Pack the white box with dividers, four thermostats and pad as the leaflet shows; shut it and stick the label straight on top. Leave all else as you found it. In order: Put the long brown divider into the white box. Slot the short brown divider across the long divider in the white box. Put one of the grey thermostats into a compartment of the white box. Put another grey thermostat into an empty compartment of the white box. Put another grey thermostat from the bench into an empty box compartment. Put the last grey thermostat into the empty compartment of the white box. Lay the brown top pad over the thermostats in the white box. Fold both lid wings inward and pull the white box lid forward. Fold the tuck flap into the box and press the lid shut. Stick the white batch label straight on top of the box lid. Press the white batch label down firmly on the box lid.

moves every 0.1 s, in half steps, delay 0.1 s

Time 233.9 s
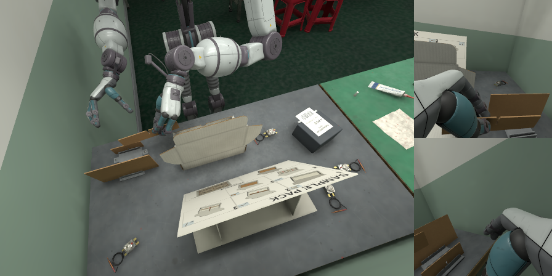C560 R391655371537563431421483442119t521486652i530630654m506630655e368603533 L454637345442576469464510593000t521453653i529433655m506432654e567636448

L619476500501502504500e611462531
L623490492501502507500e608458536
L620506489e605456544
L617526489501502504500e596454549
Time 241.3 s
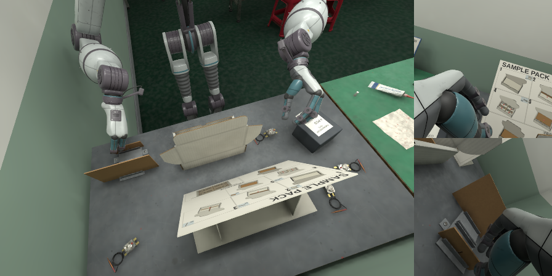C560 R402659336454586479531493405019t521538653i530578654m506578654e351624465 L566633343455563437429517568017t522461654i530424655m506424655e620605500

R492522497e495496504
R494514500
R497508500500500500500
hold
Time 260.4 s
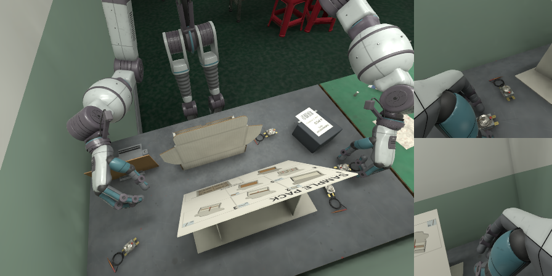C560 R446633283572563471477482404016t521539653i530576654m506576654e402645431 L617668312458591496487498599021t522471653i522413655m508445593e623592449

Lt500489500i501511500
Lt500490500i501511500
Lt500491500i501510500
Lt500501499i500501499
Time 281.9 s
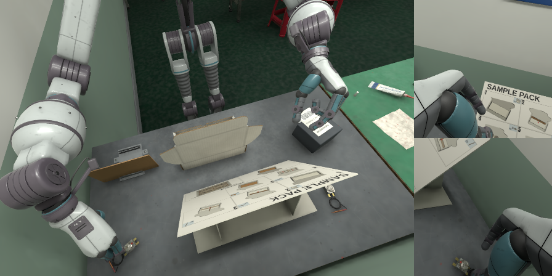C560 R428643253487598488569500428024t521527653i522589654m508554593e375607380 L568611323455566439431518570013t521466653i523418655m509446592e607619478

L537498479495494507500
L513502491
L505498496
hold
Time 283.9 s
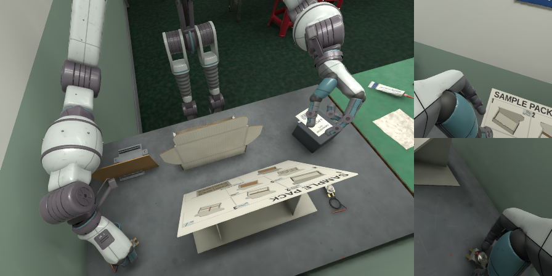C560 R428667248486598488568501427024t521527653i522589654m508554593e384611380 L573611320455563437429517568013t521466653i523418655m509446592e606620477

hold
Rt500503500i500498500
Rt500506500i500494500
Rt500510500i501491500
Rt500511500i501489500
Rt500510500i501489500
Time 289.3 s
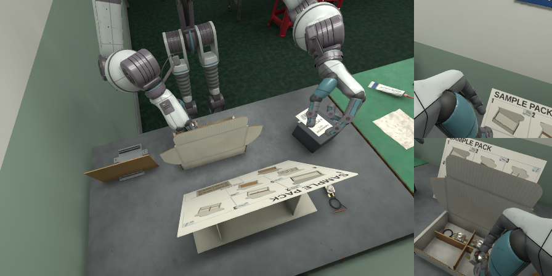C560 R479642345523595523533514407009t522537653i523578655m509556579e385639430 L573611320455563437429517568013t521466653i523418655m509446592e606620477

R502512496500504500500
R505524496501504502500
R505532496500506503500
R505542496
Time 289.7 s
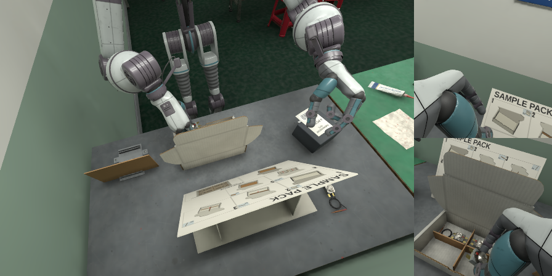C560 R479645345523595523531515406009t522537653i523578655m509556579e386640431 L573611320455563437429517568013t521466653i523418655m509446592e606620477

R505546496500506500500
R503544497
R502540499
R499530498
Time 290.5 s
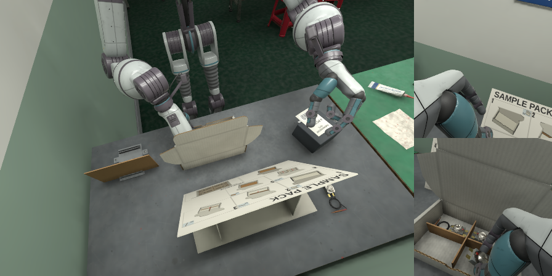C560 R480658344523595522528515405009t522537653i523578655m509556579e386641437 L573611320455563437429517568013t521466653i523418655m509446592e606620477

hold
hold
hold
Rt501505499i501495499 L501498504502504499500t500504500i499496500
Rt500499500i500499500 L502494509502508496500t500507500i499493500
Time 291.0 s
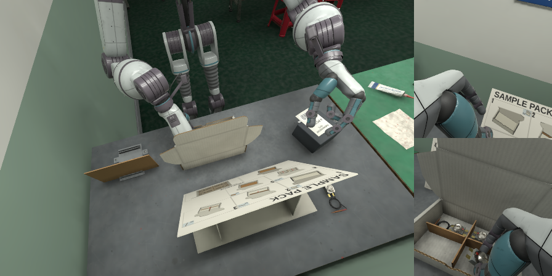C560 R480658344523595522528515405010t522537653i523578655m509556579e386641437 L572611320455564438430517569014t521467653i523418655m509446592e607619478

R500498500i500501500 L507490515505516493500e555448511
R500496500 L511490519505524490500i499496500
R500484500t500499500i500501500 L517488522506532489500
R500474503i500501500 L520490523507536486500
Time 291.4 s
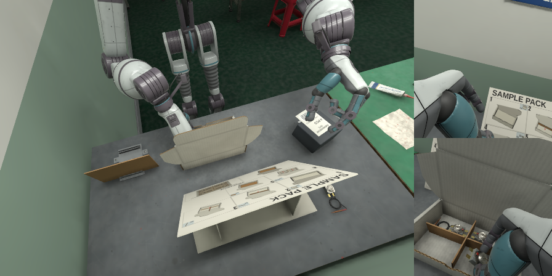C560 R480657344523595522528515405012t522535653i523580655m509556579e386641437 L574609324450568446442519579023t521473653i522411655m509446592e619607480

R495460507499502498500 L523492520508538485500
R488460513495506494500i500502500m500499506 L526498515507538483500
R477464528491512487500m500500507 L526502509505538485500
R466476540489516481500m500500507 L528504505504538483500
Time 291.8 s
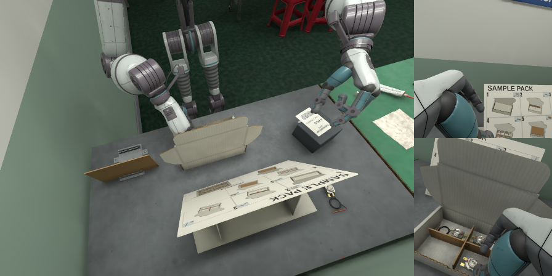C560 R478650346528594518525511404013t522535653i523582655m509555583e384641440 L578609327447576463466521592024t521473653i522411655m509446592e632587481

R456490554485518476500m500500503 L528504502503538482500
R450502562485520473500m500500503 L528506499501538483500
R447514567485522471500m500500503e448468672 L527510495501536483500
R445518568485522471500 L525512492500534484500
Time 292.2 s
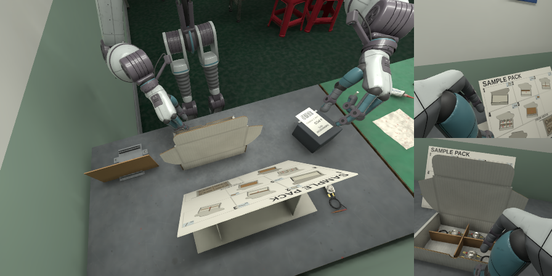C560 R469649357545589504512498401013t522535653i523582655m509555588e376638469 L584611328449583477493522597024t521473653i522411655m509446592e636579477

R445522571485520471500t500499501m500500503 L522516489498534483500
R445524574488520471500m500500503 L524516488497532481500
R442526579488522471500 L525518486496532480500
R440526584488524471500m500500502 L525520483496534480500
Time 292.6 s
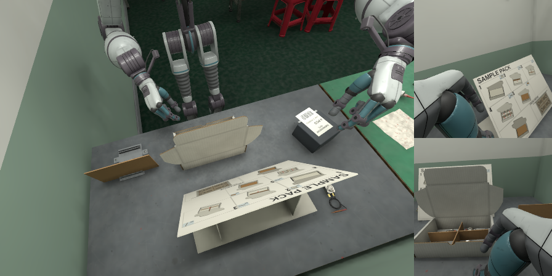C560 R459653371561578489497488401014t522534654i523582655m509555591e371626504 L589614326455588486517524596024t521473653i522411655m509446592e635580470

R442524582488524471500 L524524482496536480500
R448520574489522475500 L523524478493536480500
R459514557491518481500 L522526476493534480500
R475510538495514488500 L520526475493534480500
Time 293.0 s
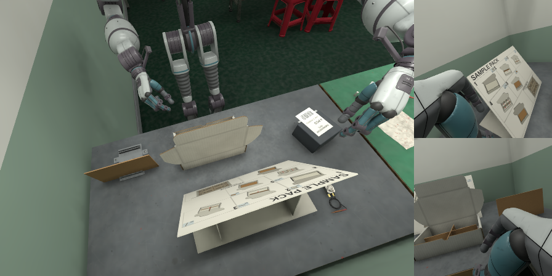C560 R449656385571566474480483404014t522534654i523582655m509555592e370609528 L594619322465593491543524587024t521473653i522411655m509446592e631583460

R486506520498508494500 L519528473493534480500
L518530471490534479500
L516530470490534479500
L514530467490534479500
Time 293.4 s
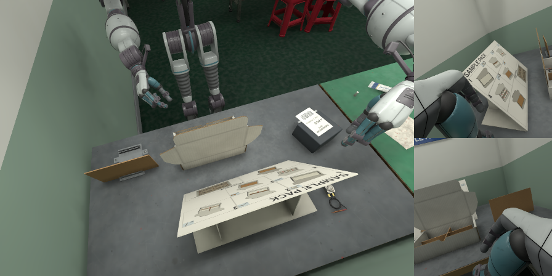C560 R447656387571564470476482405014t522534654i523582655m509555592e371606532 L598625317476597492566522572024t521473653i522411655m509446592e627585448

L511532464490534479500
L508534464490534479500
L507534462490534479500
L504532459489534478500
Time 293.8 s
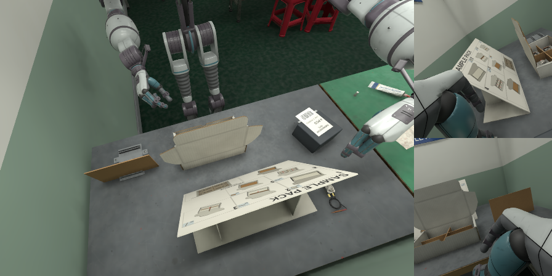C560 R447656387571564470476482405014t522534654i523582655m509555592e371606532 L600632309486598489583517552024t521473653i522411655m509446592e621585435

L499534456490534477500
L493534453492534478500
L489534454493532480500
L489530457496526483500
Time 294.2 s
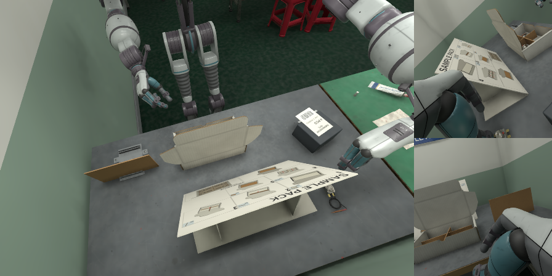C560 R447656387571564470476482405014t522534654i523582655m509555592e371606532 L600639300497599485595508530024t521473653i522411655m509446592e613583421

L490524467497520484500
L492514475498514489500
L495508488499508493500
hold
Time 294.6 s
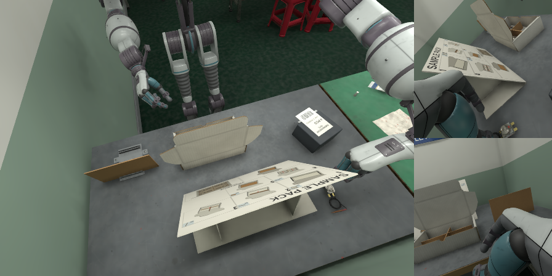C560 R447656387571564470476482404014t522534654i523582655m509555592e371606532 L599642294503599483598500519024t521473653i522411655m509446592e608581413

hold
hold
hold
L499510498
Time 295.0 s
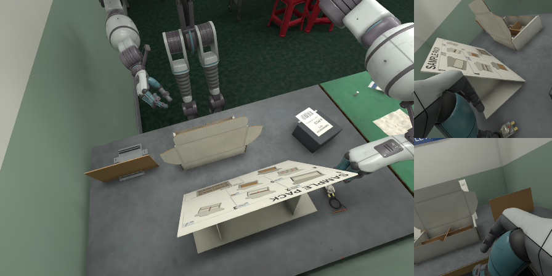C560 R447656387571564470476482404014t522534654i523582655m509555592e371606532 L599643295503599483598500519024t521473653i522411655m509446592e608581413

L499520498
L497540500e492506497
L497554500
L497566500
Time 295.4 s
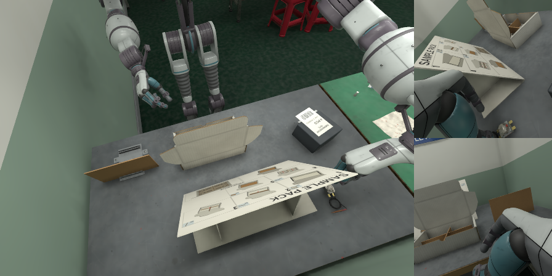C560 R447656387571564470476482404014t522534654i523582655m509555592e370606532 L598649294503599483598500519024t521473653i522411655m509446592e606582412

L496570498
L499564496
L500554494
L500542494
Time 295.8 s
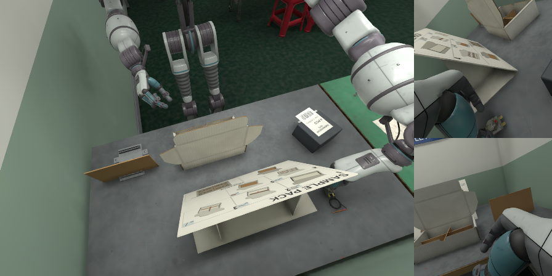C560 R447656387571564470476482404014t522534654i523582655m509555592e371606532 L598662294503599483598500519024t521473653i522411655m509446592e600585409

L499534496
L500522497
L502514499
hold
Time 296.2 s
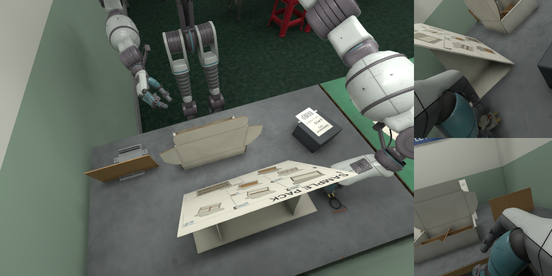C560 R447656387571564470476482404014t522534654i523582655m509555592e371606532 L598667293503599483598500520024t521473653i522411655m509446592e597586407

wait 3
Lt500498500i500501500
Lt500494500i500505500
Lt500491500i501508500
Lt500489500i501511500
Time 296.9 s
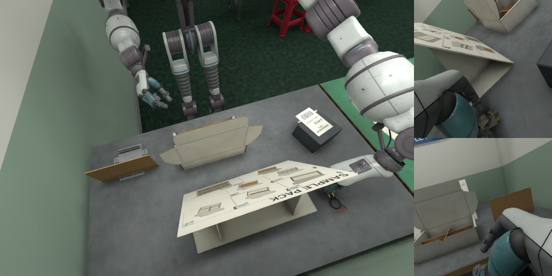C560 R447656387571564470476482404014t522534654i523582655m509555592e370606532 L598668293503599483598500520019t521470653i522414655m509446592e597586407

Lt500490500i501511500
Lt500491500i501511500
Lt500501499i500502499
Lt501497498i501505498m500500498
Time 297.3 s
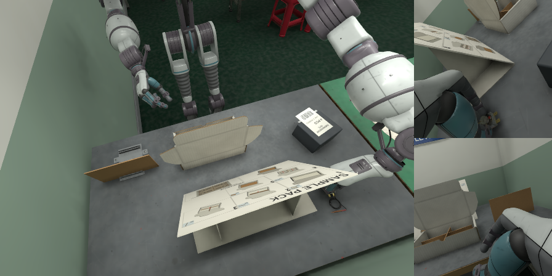C560 R447656387571564470476482404014t522534654i523582655m509555592e370606532 L598667293503598483598500520007t521462654i523422656m509446592e597586407

Lt501492497i501509496m500501496
Lt501490497
Lt501489497i501510497m500500496
Li501509498m500500496
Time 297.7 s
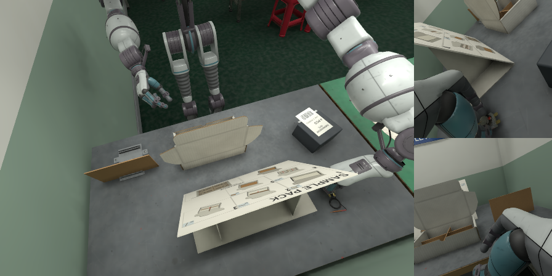C560 R447656387571564470476482404014t522534654i523582655m509555592e370606532 L598668293503599483598500520006t521462652i524424654m509447589e597586407

Lm500500496
Lm500500496
Lm500500496
hold
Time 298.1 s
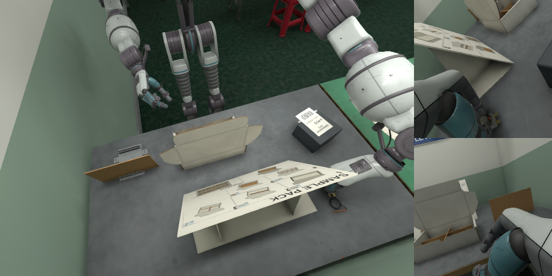C560 R447656387571564470476482404014t522534654i523582655m509555592e370606532 L598668293503598483598500519006t521461652i524423655m509447584e597586407

L500496500t502490498m500500497
L500490500
L500478503m500499498
L499464511500498500500
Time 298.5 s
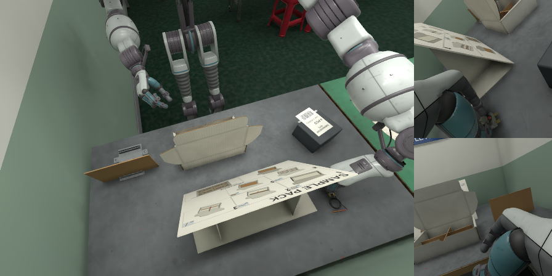C560 R447656387571564470476482404014t522534654i523582655m509555592e370606532 L598667293503598483598500519006t521461652i524423655m509446581e597586407

L497452527500492503500
L495448549502482506500m500498499e570512584
L489448570504474510500
L482448587503468513500
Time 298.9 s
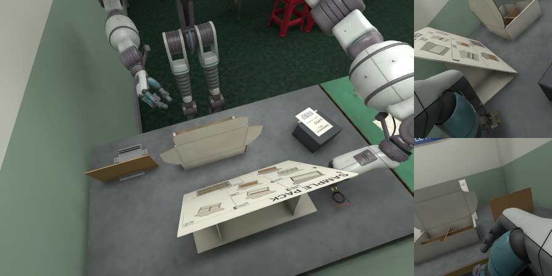C560 R447656387571564471476482404014t522534654i523582655m509555592e370606532 L597657300503599485596501528007t522461653i523423655m509445579e611588423

L471448594505464515500
L459446593505462515500
L450444586506462516500
L442446582506462516500e549486603
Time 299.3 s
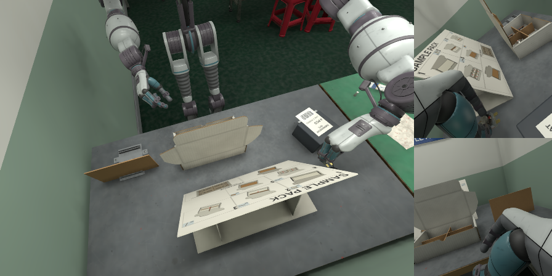C560 R447656387571564470476482404014t522534654i523582655m509555592e370606532 L591646318499599488586507550007t522461653i523423655m509444579e624590448

L432446575506462516500e542480588
L426446567507462515500
L416448559509462516500
L411452553510462515500
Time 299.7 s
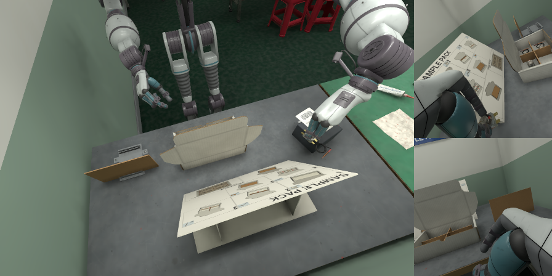C560 R447656387571564470476482404014t522534654i523582655m509555592e370606532 L577635333493599492569511572007t522461653i523423655m509444579e631586463

R500500500 L405458546512462514500
L399462540512462514500
L394470533512462514500
L393480529513464512500
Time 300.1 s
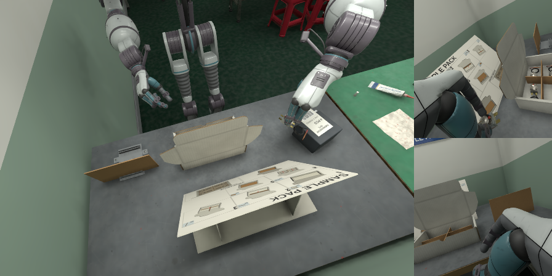C560 R447656388571564470476482404014t522534654i523582655m509555592e370606532 L557627342486599496546510588007t522461653i523423655m509444579e631587466

L391490523515464511500
L392500519516464510500
L392512516516464510500
L394526512518464508500
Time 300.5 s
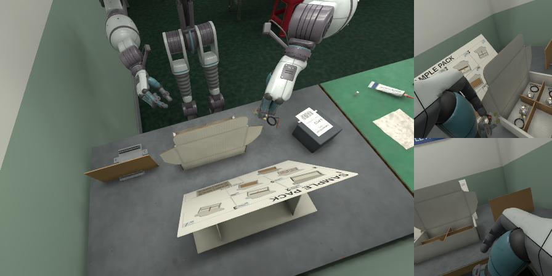C560 R447656388571564470476482404014t522534654i523582655m509555592e371606532 L535625347479598502522503597007t522461653i523423655m509444579e622598459

L400540510519464507500
L404552509520464504500
L414560508518468503500
L427562507517472501500
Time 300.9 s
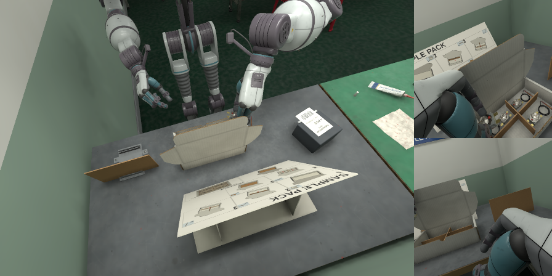C560 R447656387571564470476482404014t522534654i523582655m509555592e371606532 L515633350473596509498490599007t522461653i523423655m509444579e606612450

L446554505514478501500
L464540505508484501500
L481522503504490499500
L493510501
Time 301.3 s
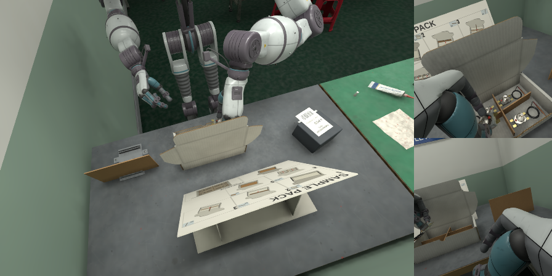C560 R447656387571564470476482404014t522534654i523582655m509555592e371606532 L505643351470595513484482597007t522461653i523423655m509444579e597619447

hold
hold
hold
L501504502500498503500
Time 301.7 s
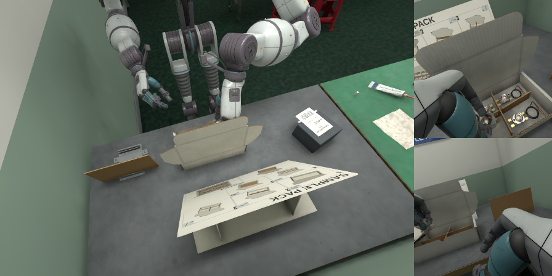C560 R447656387571564470476482404014t522534654i523582655m509555592e371606532 L505644351471595513483481597007t522461653i523423655m509444579e596620447

L501510504500496506500
L500520506501492507500
L498528507499492508500e501510526
L498536507499492508500
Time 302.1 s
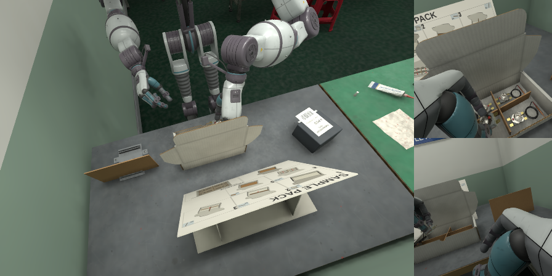C560 R447656388571564471476482404014t522534654i523582655m509555592e370606532 L504647352466593512479480596007t522461653i523423655m509444579e596621451

L501540507499492508500
L501540504
L501534502
L500528500
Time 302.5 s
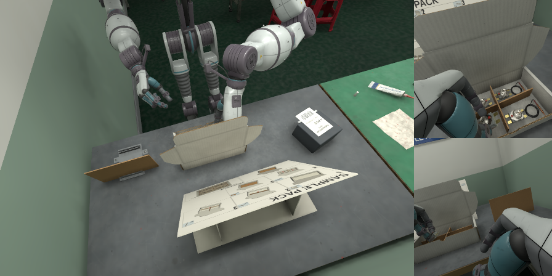C560 R447656388571564470476482404014t522534654i523582655m509555592e370606532 L504654353462592511477479595007t522461653i523423655m509444579e596624456

L500520500
L500512500
L500506500
Lt501493498i501509497
